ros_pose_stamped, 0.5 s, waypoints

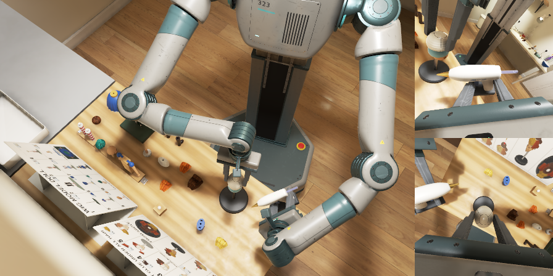R 482 -18 178, 11 0 -99, 3 -100 0, 54. L 492 146 178, -82 -8 -57, -47 65 60, 48. Base. Camera 978 92 1423, -44 -18 -88, -32 95 -3
right_pose: {position: {x: 0.4821, y: -0.0180, z: 0.1784}, orientation: {x: 0.998, y: 0.014, z: 0.053, w: 0.001}}
right_gripper: {position: 0.0544}
left_pose: {position: {x: 0.4919, y: 0.1459, z: 0.1776}, orientation: {x: 0.387, y: -0.797, z: -0.163, w: 0.435}}
left_gripper: {position: 0.0482}
base: {forward: 0.0000, left: 0.0000, turn_left: 0.000}

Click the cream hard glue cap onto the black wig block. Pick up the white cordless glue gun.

right_pose: {position: {x: 0.4812, y: -0.0186, z: 0.1485}, orientation: {x: 0.999, y: 0.014, z: 0.048, w: -0.001}}
right_gripper: {position: 0.0438}
left_pose: {position: {x: 0.4919, y: 0.1457, z: 0.1782}, orientation: {x: 0.387, y: -0.797, z: -0.163, w: 0.434}}
left_gripper: {position: 0.0474}
base: {forward: 0.0001, left: 0.0000, turn_left: 0.000}
